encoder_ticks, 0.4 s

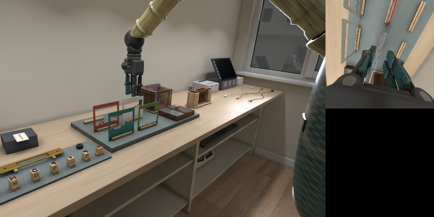R joints 132 -2 -6 86 7 -47 95, 851 -249 172, 0 -1 -100, 98 -21 0, 30. Torso joints 594. Camera 265 543 424, 45 -84 -32, -87 -49 7
3555,2021,1985,3028,2131,1515,3133,30,594

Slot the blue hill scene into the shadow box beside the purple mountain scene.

3553,2022,1985,3027,2132,1517,3132,30,594
